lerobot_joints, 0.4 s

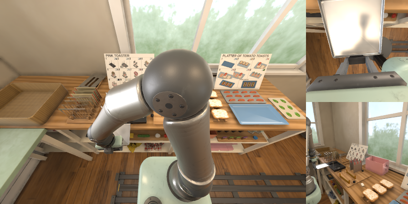R joints -46 17 26 129 -13 36 77, 172 353 886, 0 0 -100, 8 -100 0, 49. Torso joints 474. Base. Camera 10 150 1481, 64 0 -77, 0 -100 0
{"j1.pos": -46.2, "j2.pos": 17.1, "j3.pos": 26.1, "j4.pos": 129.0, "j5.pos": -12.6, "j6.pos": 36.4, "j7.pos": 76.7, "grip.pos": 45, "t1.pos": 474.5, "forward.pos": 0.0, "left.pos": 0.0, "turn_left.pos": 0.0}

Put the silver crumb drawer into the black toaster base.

{"j1.pos": -48.0, "j2.pos": 23.0, "j3.pos": 22.4, "j4.pos": 129.8, "j5.pos": -17.8, "j6.pos": 29.9, "j7.pos": 79.5, "grip.pos": 36, "t1.pos": 474.6, "forward.pos": 0.0, "left.pos": 0.0, "turn_left.pos": 0.0}
